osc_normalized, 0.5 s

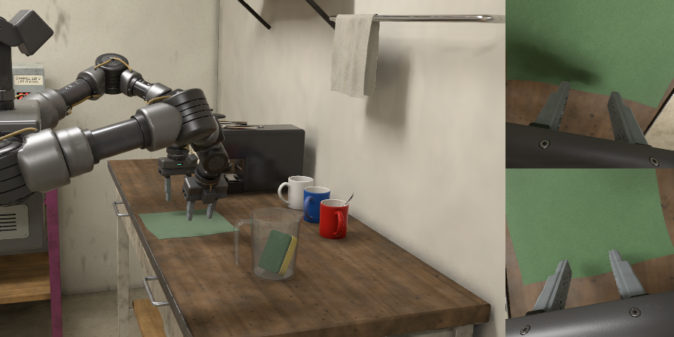R 540 142 58, -4 44 -90, 100 9 0, 47. L 520 347 54, 0 0 -100, -100 -9 0, 47. Camera 141 -1479 575, 31 92 -22, 95 -31 3

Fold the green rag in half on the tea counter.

[0.003, 0.000, -0.203, 0.000, -0.001, 0.014, 0.14, 0.004, -0.001, -0.204, 0.000, 0.000, 0.000, 0.14]
